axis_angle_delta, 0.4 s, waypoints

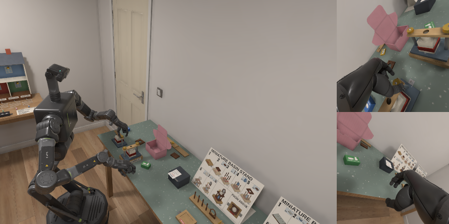R 475 -305 151, 35 -6 -94, 93 16 33, 40, tips 15 20 124, 24 74 125, 6 74 125, -10 40 66, -21 39 60. L 405 183 113, 0 -1 -100, -100 0 0, 21, tips 28 -21 124, 15 -70 125, 6 -44 74, -10 -40 66, -21 -39 60. Base. Camera 534 -1329 1167, 14 87 -47, 99 -12 8

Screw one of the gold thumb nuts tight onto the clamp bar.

right position: 0.0 0.2 0.1; rotation: -0.99 -0.10 0.05 0.1; gripper: 3.9; thumb: 0.0 0.0 0.0; middle: 0.0 0.0 0.0; ring: 0.0 0.0 0.0; little: 0.0 0.0 0.0
left position: -1.3 0.0 -0.2; rotation: 0.97 -0.06 0.23 0.7; gripper: 1.7; thumb: -1.8 -0.4 -0.1; index: 0.0 0.0 0.0; middle: 0.0 0.0 0.0; ring: 0.0 0.0 0.0; little: 0.0 0.0 0.0
base: 0.0 0.0 0.1
